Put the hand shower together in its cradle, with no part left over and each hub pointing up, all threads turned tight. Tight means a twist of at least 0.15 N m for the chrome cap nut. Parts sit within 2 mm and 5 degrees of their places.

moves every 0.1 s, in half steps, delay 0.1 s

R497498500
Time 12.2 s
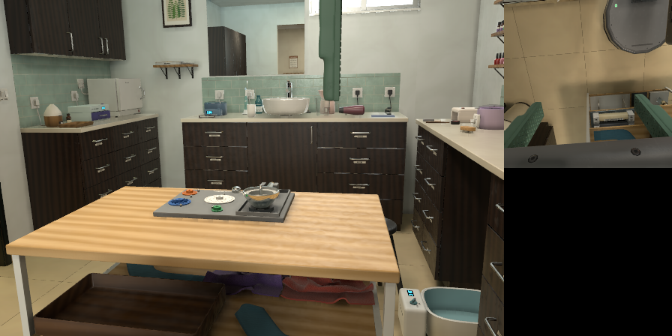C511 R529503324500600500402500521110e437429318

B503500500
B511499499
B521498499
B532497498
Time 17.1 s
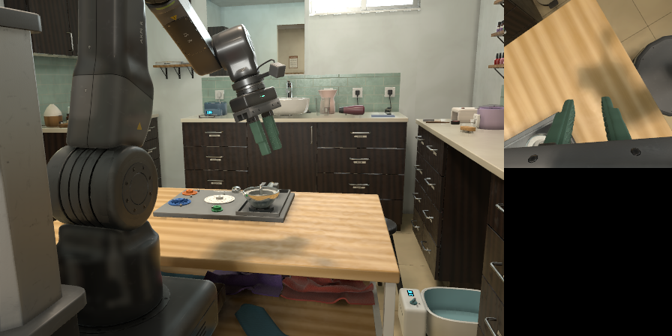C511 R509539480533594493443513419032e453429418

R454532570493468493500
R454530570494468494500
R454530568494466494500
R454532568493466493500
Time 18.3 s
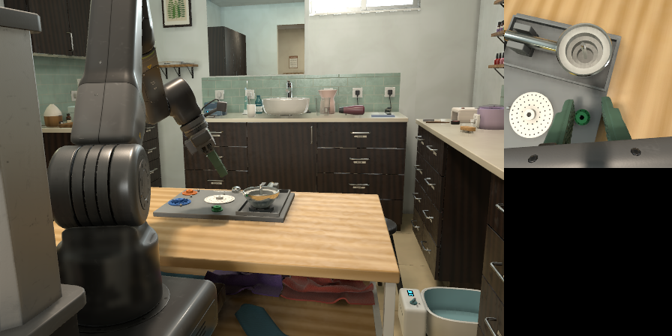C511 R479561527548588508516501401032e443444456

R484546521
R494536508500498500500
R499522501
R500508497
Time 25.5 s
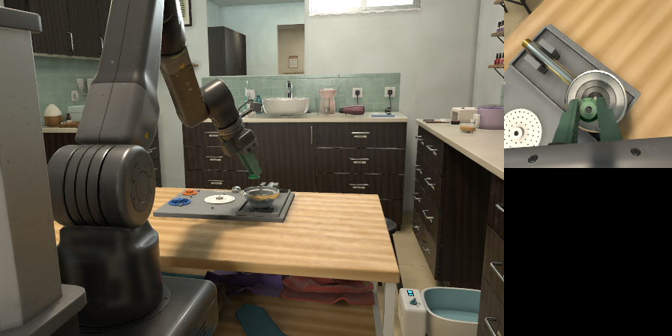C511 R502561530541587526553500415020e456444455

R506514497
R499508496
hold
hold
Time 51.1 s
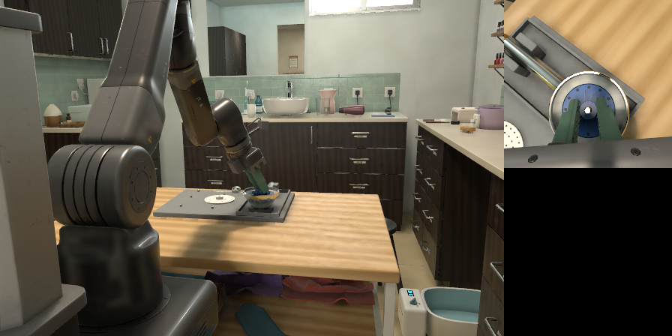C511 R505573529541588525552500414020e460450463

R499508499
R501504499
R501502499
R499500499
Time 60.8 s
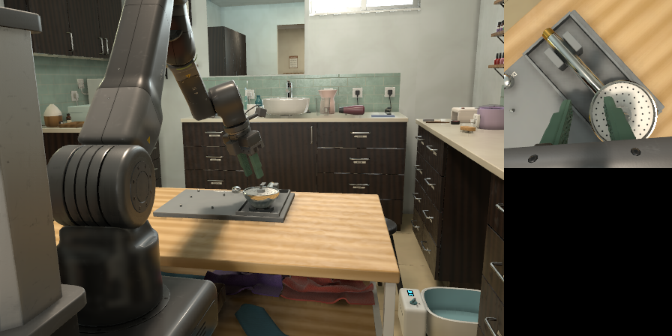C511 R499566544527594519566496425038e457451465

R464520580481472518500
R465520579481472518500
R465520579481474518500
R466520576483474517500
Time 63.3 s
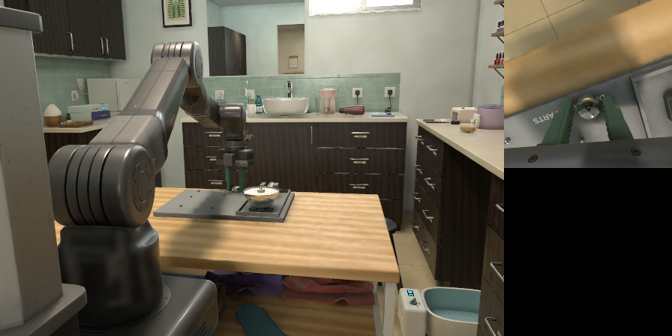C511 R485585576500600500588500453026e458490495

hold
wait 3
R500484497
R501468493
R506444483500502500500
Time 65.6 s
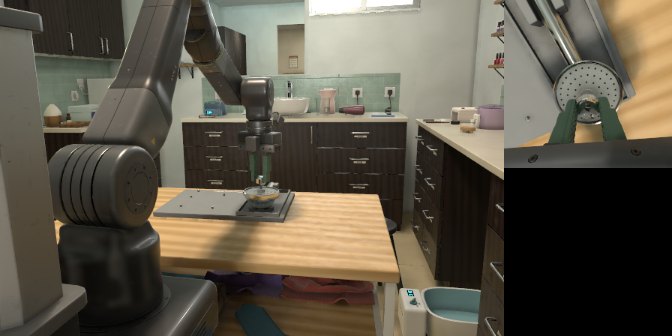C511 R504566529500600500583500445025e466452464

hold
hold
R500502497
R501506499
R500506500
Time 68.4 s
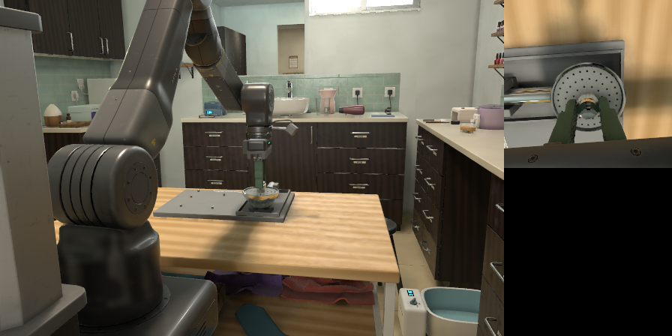C511 R504570529500600500471500404025e467454466

R500502497500608500500
R500502497500608500500
R500502497500610500500
R500502497500610500500
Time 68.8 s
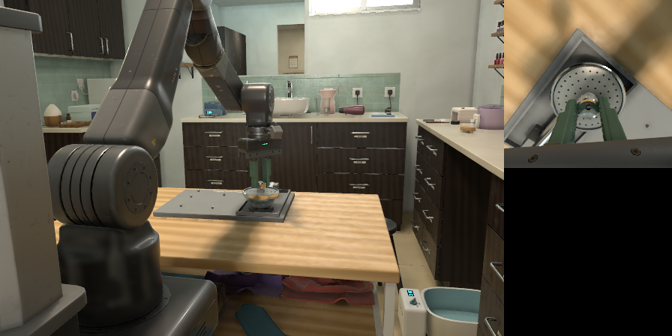C511 R504570529500600500416500446025e467454466

R500502497500608500500
R500502497500608500500
R500502497500610500500
R500502497500610500500
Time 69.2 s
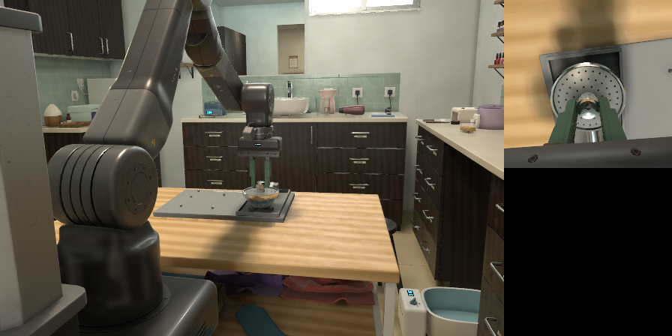C511 R504570529500600500406500534025e467454466

R499502496500608500500
R499502496500608500500
R500502497500608500500
R500502497499610501500
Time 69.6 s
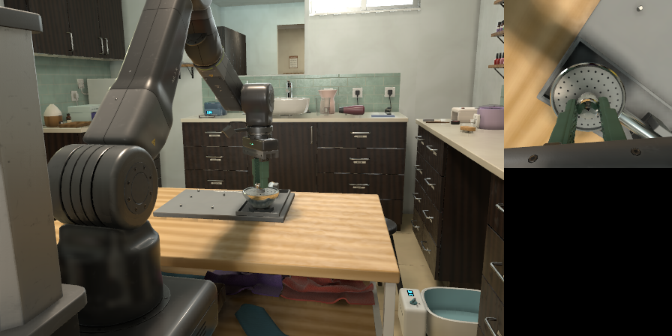C511 R504570529500600500460500592025e467454466

R500502497500610500500
R499502496500608500500
R500502497500608500500
R500502497500610500500
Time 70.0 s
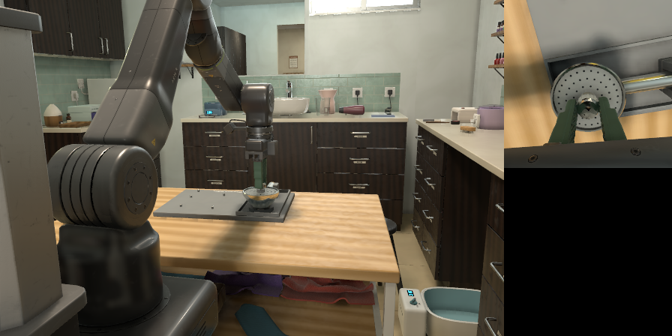C511 R504570529500600500540500592025e467454466

R499502499500610500500
R499502499500608500500
R499502499500608500500
R500502497500602500510
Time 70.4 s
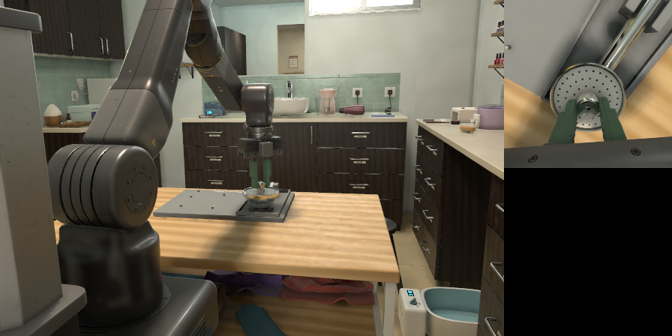C511 R504570529500600500594500534025e467454466

R500502497500564500500
R500502497500524500500
hold
hold
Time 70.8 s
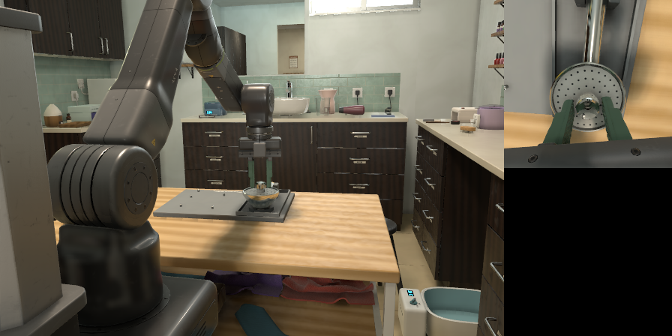C511 R504570529500600500600500496035e467454466

R499498499
R499498499500492500500
R499498499500454500500
R499498499500416500500
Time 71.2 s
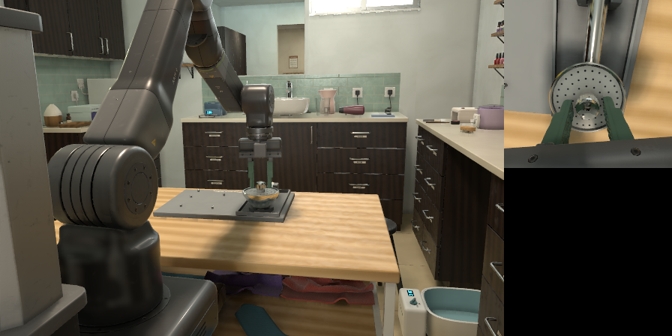C511 R504571529500600500600500503035e467454466

R499498499500398500500
R499498499500394500500
R499498499500394500500
R499498499500394500500
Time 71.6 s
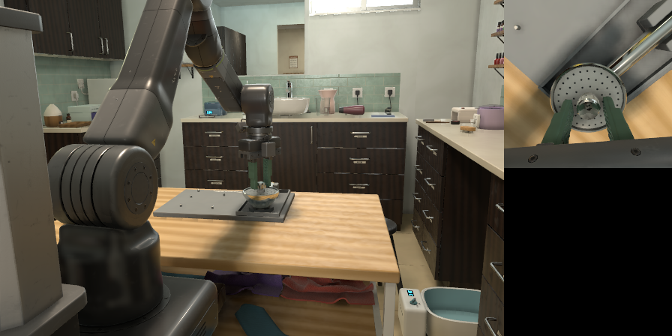C511 R504570529500600500570500571035e467454466

R500498497500394500500
R500500497500394500500
R500500497500394500500
R499498499500394500500
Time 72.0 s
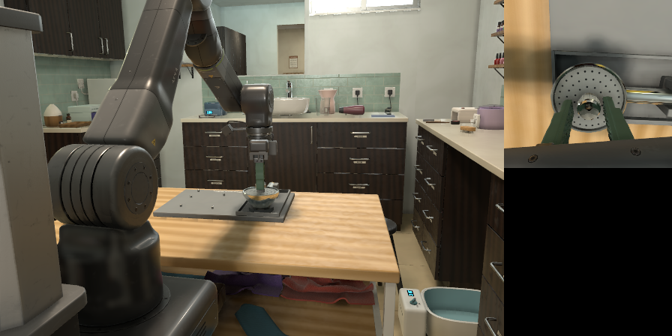C511 R504570529500600500497500600035e467454466

R499498499500394500500
R499498499500394500500
R499500499500394500500
R500498497500394500500
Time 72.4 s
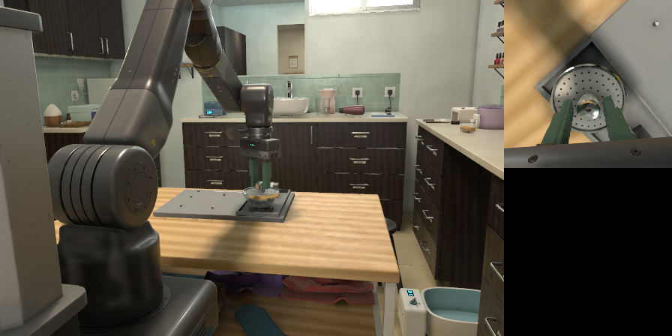C511 R504570529500600500433500575035e467454466

R500498497500394500500
R499498499500394500500
R499500499500394500500
R499500499500394500500
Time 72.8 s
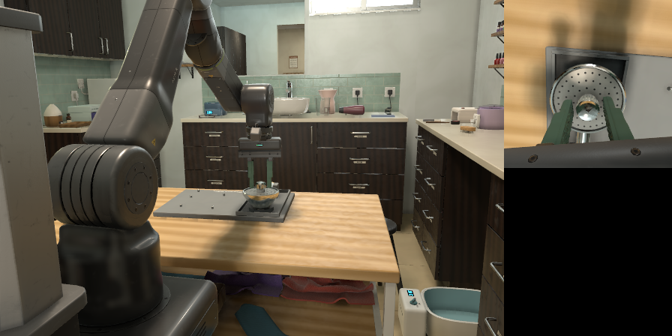C511 R504570529500600500400500494035e467454466

R499498499500394500500
R499498499500394500500
R500498497500394500500
R500498497500394500500
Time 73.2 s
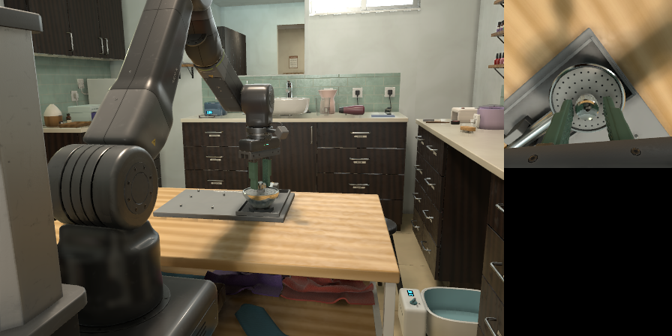C511 R504570529500600500435500424035e467454466

R499498499500394500500
R499498499501394499500
R499500499501394499500
R499498499500400500500
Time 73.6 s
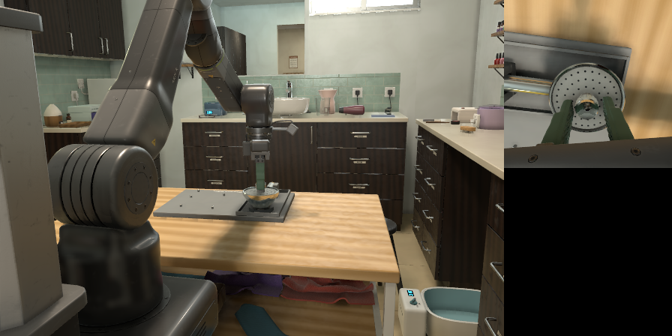C511 R504570529500600500510500401035e467454466

R499498499500438500500
R500498497500478500500
hold
R500500500500500500465
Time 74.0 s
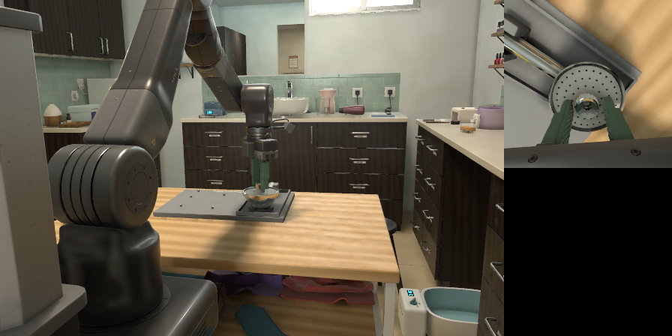C511 R504570528500600500547500412035e467454466

hold
R499498499
hold
hold
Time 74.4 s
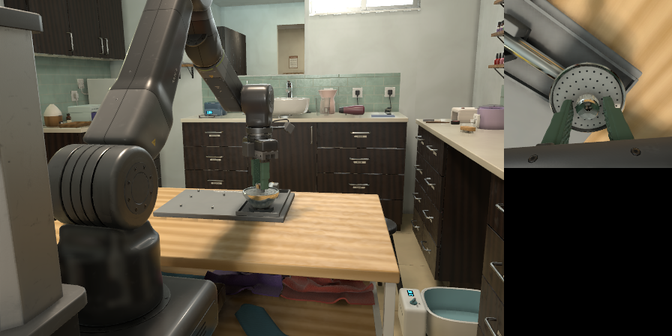C511 R504570529500600500547500412028e467454466

hold
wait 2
R500500497500546500500
R500500497500590500500
R500500497500604500500
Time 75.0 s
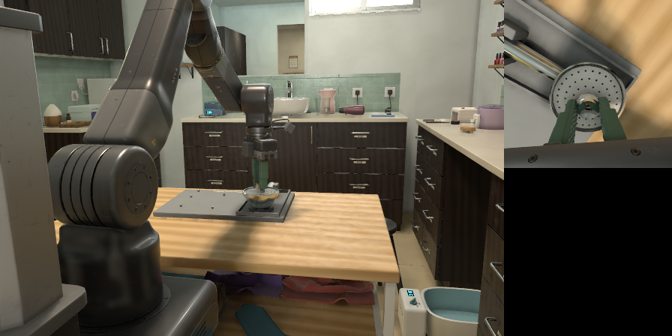C511 R504570529500600500534500406025e467454466

R500500497500606500500
R500500497500608500500
R500500497500606500500
R500500497499606499500
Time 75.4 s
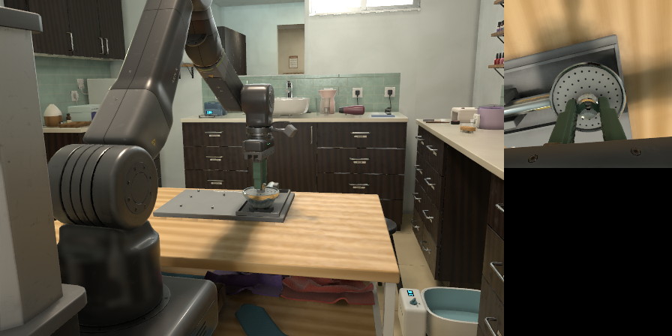C511 R504570529500600500456500410025e467454466

R500500497499606499500
R499500496500606500500
R499500496500606500500
R499500496500606500500
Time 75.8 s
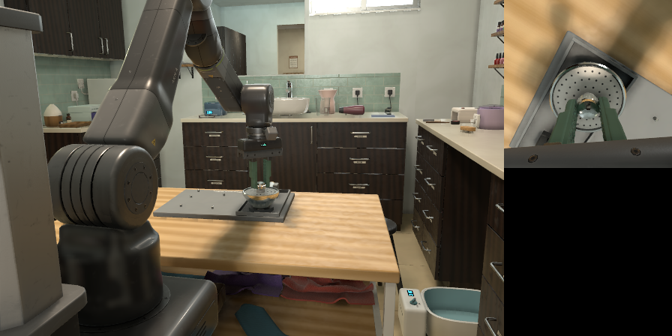C511 R504570529500600501405500469025e467454466

R499500496497606500500
R499500496499606501500
R499500496499606501500
R499500496499608501500
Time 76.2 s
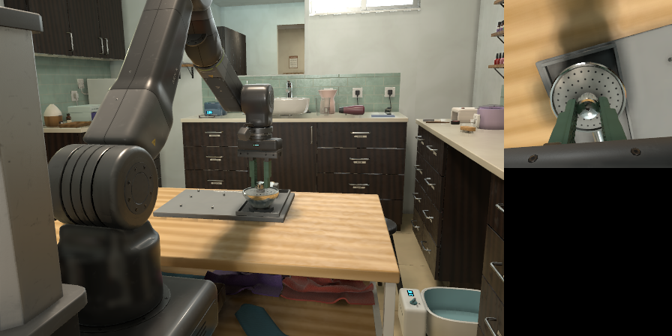C511 R504570529500600501412500547025e467454466

R499500496499608501500
R499500496500606500500
R497500497499606499500
R497500497497606500500
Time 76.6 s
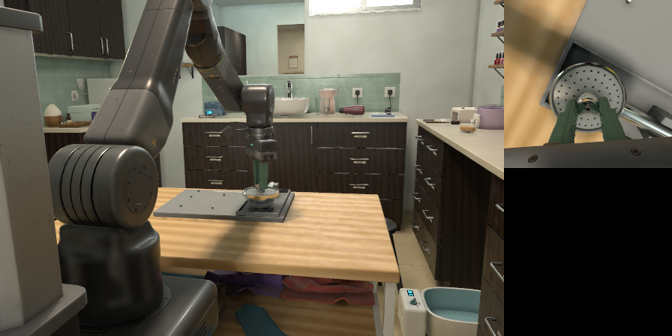C511 R504570529500600501473499596025e467454466

R497500497499606501500
R497500497501606501500
R497500497500606500500
R497500497499606501500
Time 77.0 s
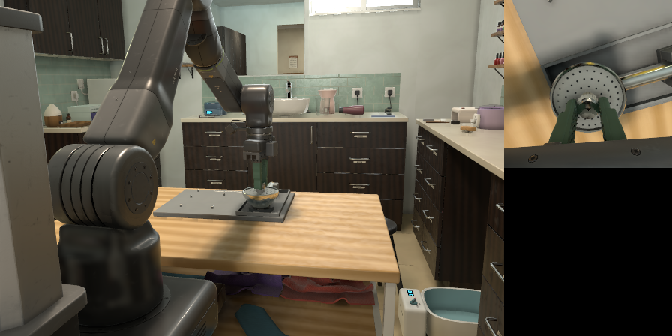C511 R504571529500600500551500586025e467454466

R497500497499606501500
R497500497500606500500
R497500497500600500510
R499500499500562500500
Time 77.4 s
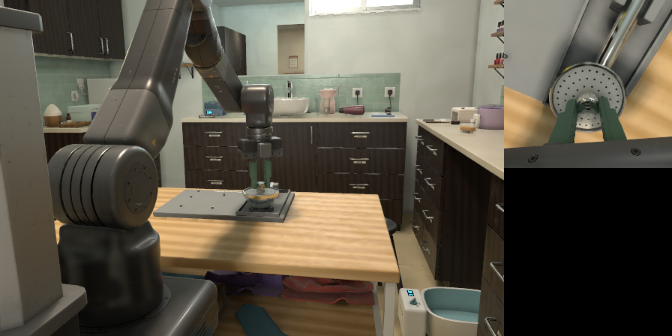C511 R504571529500600500597500523025e467454466

hold
R499500499500502500500
R499498499
hold
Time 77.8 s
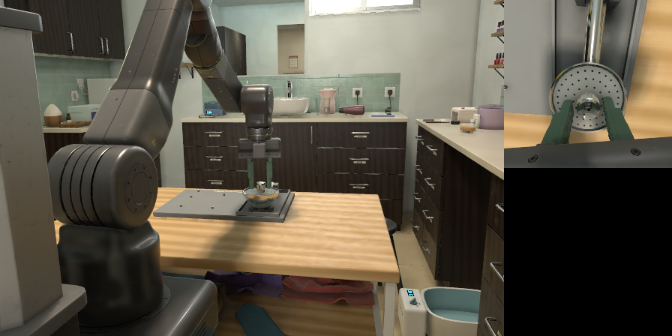C511 R504571529500600500600500496035e467454466

R500498497500494500500
R500498497500458500500
R499498499500418500500
R499498499500400500500
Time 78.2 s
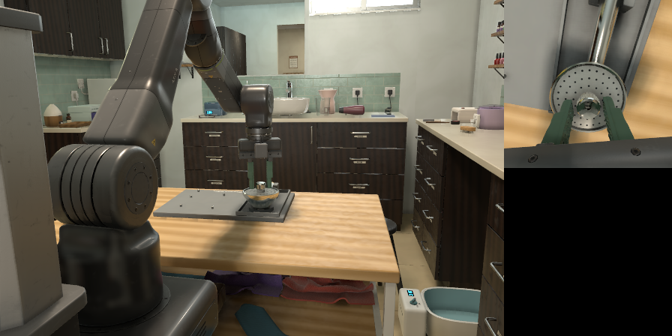C511 R504571528500600500598500518035e467454466

R500498500500396500500
R501498499500396500500
R500500497500396500500
R499500499500396500500
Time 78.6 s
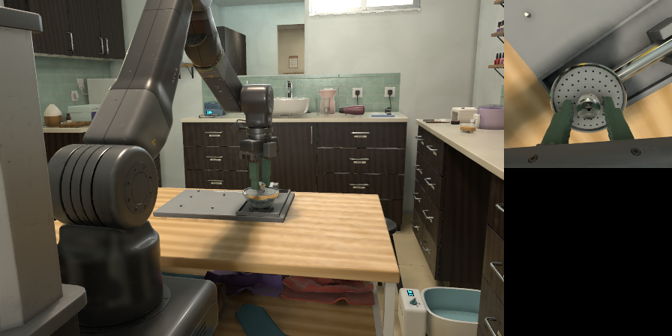C511 R504571529500600500557500582035e467454466

R499498499500396500500
R499498499499396501500
R499498499500398500500
R499498499500398500500
